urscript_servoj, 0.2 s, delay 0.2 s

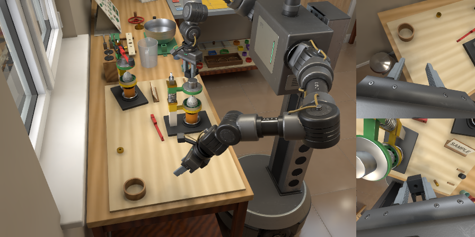R joints 117 14 -110 118 -66 17 -23, 437 -95 224, 0 0 -100, 59 -81 0, 33. L joints 109 69 -122 105 -39 3 -89, 567 414 167, 47 -33 -82, -57 -82 0, 55. Torso joints 719. Base. Camera 701 1213 1046, -12 -76 -63, -99 17 -2
servoj([2.0491, 0.2373, -1.9198, 2.0624, -1.1503, 0.3027, -0.3961]) # right
rq_move(178) # right
servoj([1.9079, 1.2011, -2.1371, 1.8320, -0.6880, 0.0453, -1.5493]) # left
rq_move(127) # left
set_torso([0.719])
set_base([0.000, 0.000, 0.0000])

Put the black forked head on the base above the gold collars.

servoj([2.2020, 0.0484, -1.9216, 1.6429, -1.2053, 0.6053, -0.1809]) # right
rq_move(201) # right
servoj([1.9076, 1.2026, -2.1372, 1.8323, -0.6870, 0.0456, -1.5504]) # left
set_base([0.000, 0.000, -0.0005])
